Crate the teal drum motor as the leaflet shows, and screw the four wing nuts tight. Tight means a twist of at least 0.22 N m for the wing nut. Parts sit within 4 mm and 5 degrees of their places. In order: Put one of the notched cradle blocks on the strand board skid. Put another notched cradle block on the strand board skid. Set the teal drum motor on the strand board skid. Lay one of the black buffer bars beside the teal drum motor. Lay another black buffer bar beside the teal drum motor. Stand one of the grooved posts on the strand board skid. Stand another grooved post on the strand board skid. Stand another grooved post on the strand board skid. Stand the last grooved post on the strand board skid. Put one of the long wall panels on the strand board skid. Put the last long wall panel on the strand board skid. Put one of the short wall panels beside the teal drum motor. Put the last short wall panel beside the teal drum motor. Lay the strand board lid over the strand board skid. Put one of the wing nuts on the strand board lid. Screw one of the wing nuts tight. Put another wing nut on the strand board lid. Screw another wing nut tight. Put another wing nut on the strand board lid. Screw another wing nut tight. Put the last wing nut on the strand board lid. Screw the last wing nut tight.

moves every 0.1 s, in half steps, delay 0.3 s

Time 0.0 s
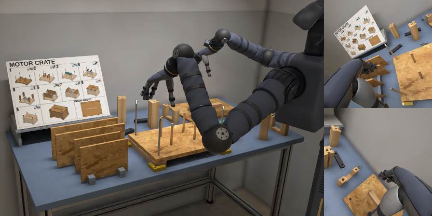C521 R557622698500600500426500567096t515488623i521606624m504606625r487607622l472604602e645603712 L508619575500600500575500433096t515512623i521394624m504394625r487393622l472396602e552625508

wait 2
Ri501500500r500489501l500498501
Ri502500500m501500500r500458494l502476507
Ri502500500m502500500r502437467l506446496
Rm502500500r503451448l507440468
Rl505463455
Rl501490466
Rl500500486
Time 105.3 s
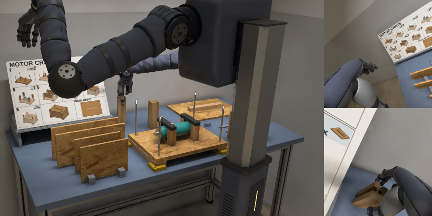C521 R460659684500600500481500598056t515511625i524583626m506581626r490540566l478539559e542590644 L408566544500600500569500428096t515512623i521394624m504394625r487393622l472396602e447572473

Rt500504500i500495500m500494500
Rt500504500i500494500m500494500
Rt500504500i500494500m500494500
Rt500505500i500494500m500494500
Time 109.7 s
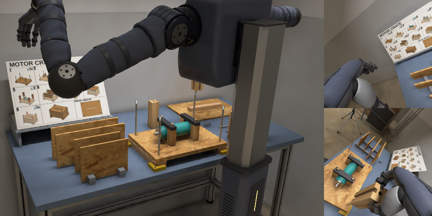C521 R550602660500600500413500451034t515519625i524568625m506568626r490543556l478542551e645545658 L408566544500600500569500428096t515512623i521394624m504394625r487393622l472396602e446572473

R497510497
R499510497502500501500
R500510500
R500510500
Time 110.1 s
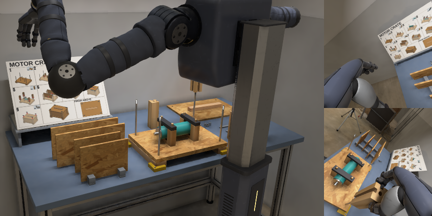C521 R549604660499600502413500451034t515519625i524568625m506568626r490543556l478542551e645546658 L408566545500600500569500428096t515512623i521394624m504394625r487393622l472396602e446572473

R500510500
R500510500
R500510500
R500510500
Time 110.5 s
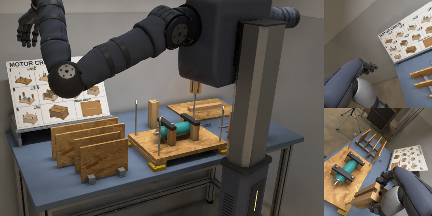C521 R549607660499600503413501451034t515519625i524568625m506568626r490543556l478542551e645546658 L408566545500600500569500428096t515512623i521394624m504394625r487393622l472396602e446572473

R500510500
R500510500t502523495i499490498
R502510501
R503510499
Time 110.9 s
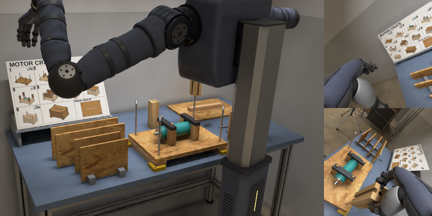C521 R548609660499600503413501451034t515519625i524568625m506568626r490543556l478542551e645547658 L408566545500600500569500428096t515512623i521394624m504394625r487393622l472396602e446572473

R501506498
hold
R500500500
Rm499486494
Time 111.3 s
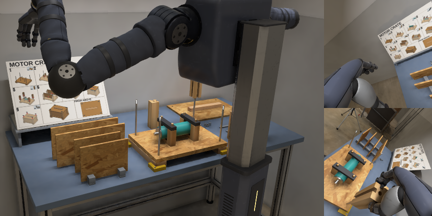C521 R549611660499600503413501451034t515519625i524568626m506568626r490543556l478542551e645547659 L408566545500600500569500428096t515512623i521394624m504394625r487393622l472396602e446572473

hold
R500510500
R499528502
R499540502497498501500
R499544502
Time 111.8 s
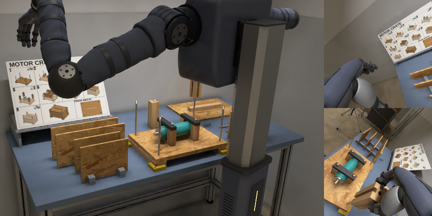C521 R549612660499600503413501451034t515519625i524568626m506568625r490543556l478542551e644548659 L408566545500600500569500428096t515512623i521394624m504394625r487393622l472396602e446572473

R499550502
R500560500500500500500
R501566498
R500568500
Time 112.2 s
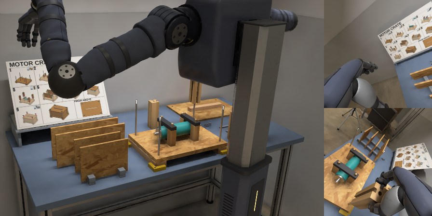C521 R548621660499600502413500450034t516519625i524568626m506568625r490543556l478542551e643552660 L408566545500600500569500428096t515512623i521394624m504394625r487393622l472396602e446572473

R500568500500500500500
R500568500e484528505
R500560500t500524495m500487495
R500542500
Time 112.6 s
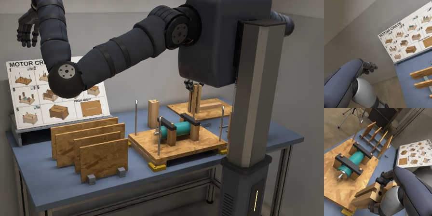C521 R548635660499600501413500450034t516519625i524568626m506568625r490543556l478542551e640559661 L408566544500600500569500428096t515512623i521394624m504394625r487393622l472396602e446572473

R501524498
R500508500
hold
hold
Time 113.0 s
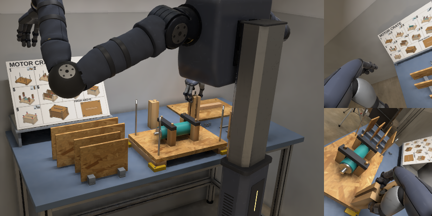C521 R548647660499600501413499450034t515519625i524568626m506568625r490543556l478542551e637563661 L408566545500600500569500428096t515512623i521394624m504394625r487393622l472396602e447572473

R499500502
hold
hold
hold
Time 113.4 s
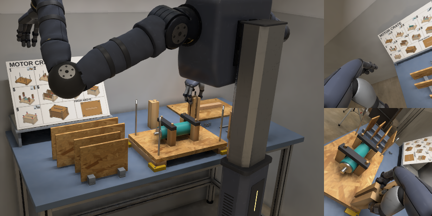C521 R548647660499600502413500450034t515518625i524568626m506568625r490543556l478542551e637563661 L408566544500600500569500428096t515512623i521394624m504394625r487393622l472396602e447572473

hold
R500500500
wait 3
Rt500516497i500494499m500491497
R502504501t500504500i500499500m500498500
R502506501t500499500i500501500m500501500
Rt500498500i499502500m500502500
Rt500497500i500503500m500503500
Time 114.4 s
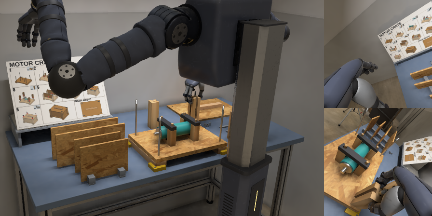C521 R548647660499600502413500450035t515518625i524569626m507568626r490543556l478542551e637563661 L408566544500600500569500428096t515512623i521394624m504394625r487393622l472396602e447572473

Rt500496500i500507500m500507500r500500501l500500501
Rt500489499i500514499m500515499r500500503l500498503
Rt500493499i500513499r500499504l501498505
Rr500498507l501499503
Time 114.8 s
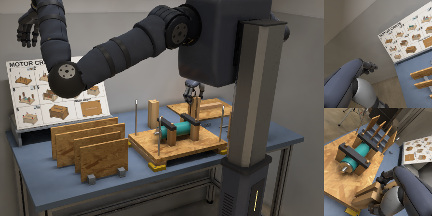C521 R549647660499600501413500450043t515514625i524573626m507573626r490543556l478542551e637563661 L408566545500600500569500428096t515512623i521394624m504394625r487393622l472396602e447572473

Rm500502500l501498503
Rt500501500r500501503l501498503
Rr500500502l500499504
Rl500500502
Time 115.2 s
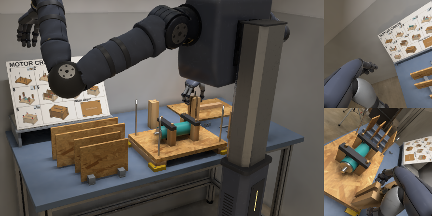C521 R548647660499600501413500450063t515508624i524586625m507585625r490541563l478540556e637563661 L408566544500600500569500428096t515512623i521394624m504394625r487393622l472396602e447572473

hold
R500494500r500499501l501500501
R500476500
R500454500
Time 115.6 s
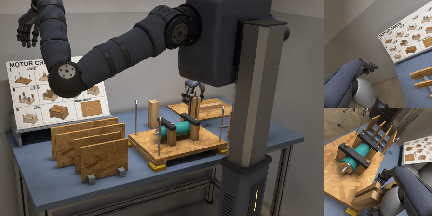C521 R548647660499600501413500450062t515508624i524586625m507585625r490541565l478539559e637563661 L408566544500600500569500428096t515512623i521394624m504394625r487393622l472396602e447572473

R500436500
R500432500
R500442500
R500460500
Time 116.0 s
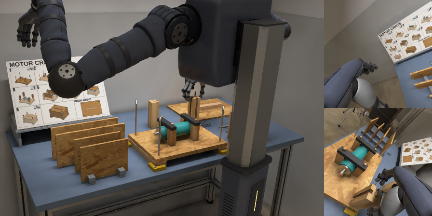C521 R548638660499600502413500450062t515508624i524586625m507585625r490540566l479539560e639559661 L408566545500600500569500428096t515512623i521394624m504394625r487393622l472396602e447572473

R499480502
hold
hold
hold
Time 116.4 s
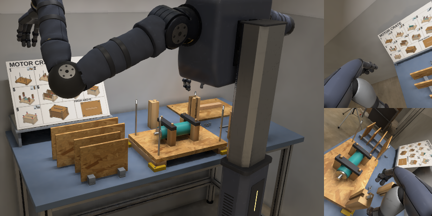C521 R548629660499600502413500450062t515508624i524586625m507585625r490540566l479539560e641555660 L408566544500600500569500428096t515512623i521394624m504394625r487393622l472396602e447572473

R501500498 B495500500
B483500500
B468500500
B455500499
B446500499
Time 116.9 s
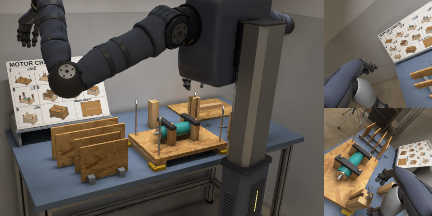C521 R549630660499600501413500450062t515508624i524586625m507585625r490540566l479539560e643555658 L408567544500600500569500428096t515512623i521394624m504394625r487393622l472396602e449572471

B443500499
B444500499
B450500499
B460500500
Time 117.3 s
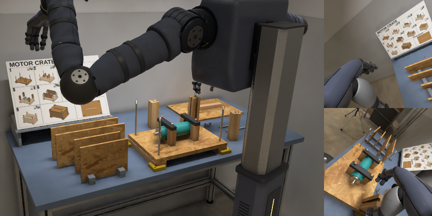C521 R564629644499600501413500450062t515508624i524586625m507585625r490540566l479539560e659555642 L423566529500600500569500428096t515512623i521394624m504394625r487393622l472396602e464572455

B474500500
hold
hold
hold
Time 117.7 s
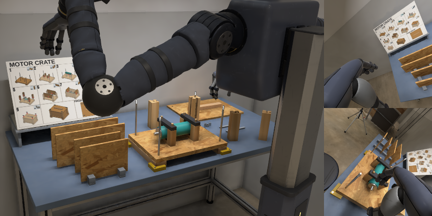C521 R578629630498600502413500450062t515508624i524586625m507585625r490540566l479539560e671555629 L437566514500600500569500428096t515512623i521394624m504394625r487393622l472396602e476572443

hold
hold
hold
hold
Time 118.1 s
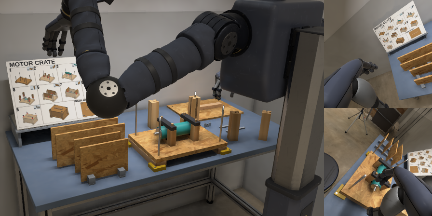C521 R578630630499600501413500450062t515508624i524586625m507585625r490540566l479539560e671555629 L437567515500600500569500428096t515512623i521394624m504394625r487393622l472396602e476572443

hold
hold
R512512514500508500500
R530526526500516500500
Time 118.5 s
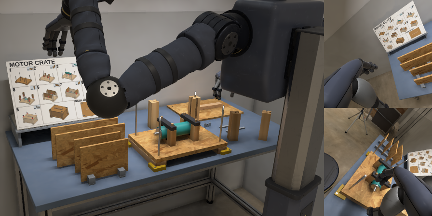C521 R579629629499600502413500450062t515508624i524586625m507585625r490540566l479539560e671555629 L438566514500600500569500428096t515512623i521394624m504394625r487393622l472396602e476572443

R543538538498524499500
R550548549498530499500
R554552556498532499500
R550550553498530499500
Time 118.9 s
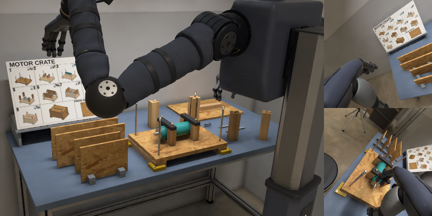C521 R582633633499600501410500457062t515508624i524586625m507585625r490540566l479539560e673552628 L437566514500600500569500428096t515512623i521394624m504394625r487393622l472396602e476572443

R541538544501524498500
R528526530501516498500
R517514514500508500500
hold
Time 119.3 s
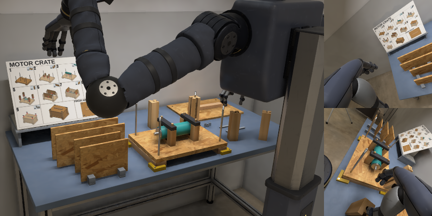C521 R593644645500600499402500479062t515508624i524586625m507585625r490540566l479539560e675550626 L437566514500600500569500428096t515512623i521394624m504394625r487393622l472396602e476572443

hold
hold
R500500500
R500502500
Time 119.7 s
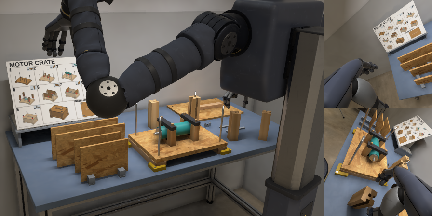C521 R596646647500600499401500485062t515508624i524586625m507585625r490540566l479539560e676550626 L437566514500600500569500428096t515512623i521394624m504394625r487393622l472396602e476572443

R499518497
R499534496503502499500
R501540496
R502538501
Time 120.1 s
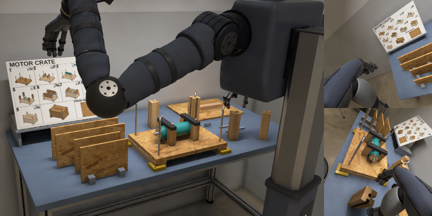C521 R596648647500600500401500484062t515508624i524586625m507585625r490540566l479539560e675551626 L437566514500600500569500428096t515512623i521394624m504394625r487393622l472396602e476572443

R500536500
R500532500
R500520500
hold
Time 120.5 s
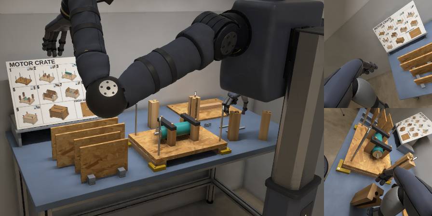C521 R596656647500600501401500485062t515508624i524586625m507585625r490540566l479539560e673557627 L437566514500600500569500428096t515512623i521394624m504394625r487393622l472396602e476572443

hold
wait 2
Rt500505500i500495500m500496500
Rt500506500i500494500m500495500
Ri500494500m500495500
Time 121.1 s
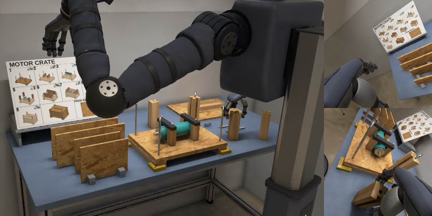C521 R596659647500600501401501485062t515508624i524586625m507585625r490540566l479539560e673559627 L437566514500600500569500428096t515512623i521394624m504394625r487393622l472396602e476572443

Rt500504500i500495500m500495500
Rt500504500i500495500m500495500
Rt500504500i500495500m500495500
Rt500504500i500496500m500495500
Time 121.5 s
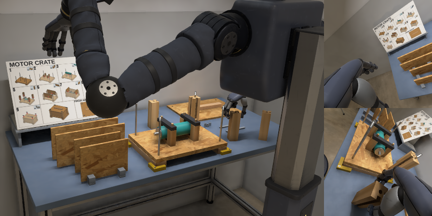C521 R596659647500600501401501485050t515514624i524579625m507579625r490540566l479539560e673559627 L437566514500600500569500428096t515512623i521394624m504394625r487393622l472396602e476572443

Rt500503500i500496500m500495500
Rt500504500i500496500m500495500
Ri500496500m500495500
Rt500499500i500496500m499500500
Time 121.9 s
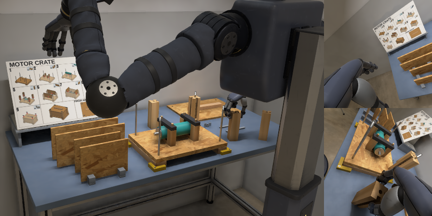C521 R596659647500600501401501485039t515519624i524573625m507573625r490540566l479539560e673559627 L437566514500600500569500428096t515512623i521394624m504394625r487393622l472396602e476572443

Rt500501500i500501500m500499500
Rt501509499i499498500m500496499r500500499l500501499
Rt501518497i499494499m500492498r500500497l500500497
R500496500t502522495i499490498m500489496l501500497
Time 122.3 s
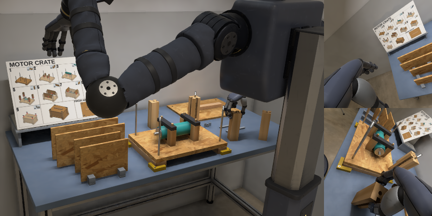C521 R596659647500600501401501485037t515519624i524570625m506571625r490540566l479539560e673559627 L437566514500600500569500428096t515512623i521394624m504394625r487393622l472396602e476572443

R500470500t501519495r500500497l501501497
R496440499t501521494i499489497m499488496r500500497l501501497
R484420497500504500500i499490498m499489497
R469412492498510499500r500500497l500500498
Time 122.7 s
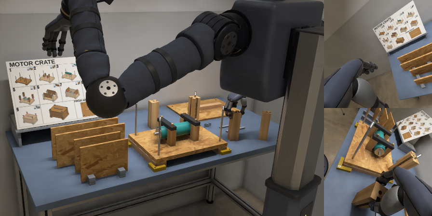C521 R596656647500600501401501485027t516526624i524568625m507568625r490540563l479539556e673557627 L437566514500600500569500428096t515512623i521394624m504394625r487393622l472396602e476572443

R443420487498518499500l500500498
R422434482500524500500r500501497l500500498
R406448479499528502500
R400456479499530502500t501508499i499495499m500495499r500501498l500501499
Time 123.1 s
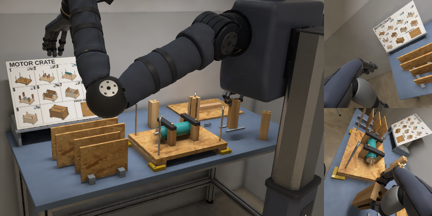C521 R589639645501600500400501492026t515526623i524567625m506567625r490540559l479540553e676549626 L437566514500600500569500428096t515512623i521394624m504394625r487393622l472396602e476572443

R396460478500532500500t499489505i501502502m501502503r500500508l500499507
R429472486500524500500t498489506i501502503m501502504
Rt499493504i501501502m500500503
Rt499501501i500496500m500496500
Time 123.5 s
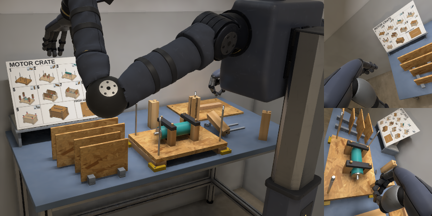C521 R568629641500600500401500514000t516542620i522557624m506557623r490540559l479540554e668559630 L437566514500600500569500428096t515512623i521394624m504394625r487393622l472396602e476572443

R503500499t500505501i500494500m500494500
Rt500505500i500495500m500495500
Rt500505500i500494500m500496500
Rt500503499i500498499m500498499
